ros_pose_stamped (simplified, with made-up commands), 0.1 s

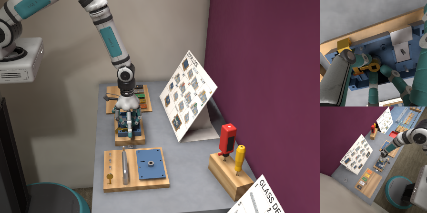R 532 -88 875, 2 -1 -100, 96 27 1, 24, tips 0 -19 146, 108 -35 133, 12 17 146, -12 16 146, -111 -36 130. Base. Camera 452 -1350 1713, 15 85 -51, 99 -16 2
pose: {position: {x: 0.5318, y: -0.0882, z: 0.8750}, orientation: {x: 0.603, y: 0.797, z: 0.003, w: 0.009}}
gripper: {position: 0.0240}
thumb: {thumb_x: 0.0000, thumb_y: -0.0191, thumb_z: 0.1458}
index: {index_x: 0.1083, index_y: -0.0353, index_z: 0.1327}
middle: {middle_x: 0.0123, middle_y: 0.0169, middle_z: 0.1457}
ring: {ring_x: -0.0121, ring_y: 0.0160, ring_z: 0.1462}
little: {little_x: -0.1111, little_y: -0.0364, little_z: 0.1296}
base: {forward: 0.0000, left: 0.0000, turn_left: 0.000}

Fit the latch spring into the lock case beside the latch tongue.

pose: {position: {x: 0.5318, y: -0.0882, z: 0.8751}, orientation: {x: 0.603, y: 0.797, z: 0.003, w: 0.009}}
gripper: {position: 0.0257}
thumb: {thumb_x: 0.0000, thumb_y: -0.0204, thumb_z: 0.1461}
index: {index_x: 0.1113, index_y: -0.0363, index_z: 0.1307}
middle: {middle_x: 0.0123, middle_y: 0.0169, middle_z: 0.1467}
ring: {ring_x: -0.0128, ring_y: 0.0167, ring_z: 0.1462}
little: {little_x: -0.1121, little_y: -0.0364, little_z: 0.1296}
base: {forward: -0.0001, left: 0.0001, turn_left: 0.000}
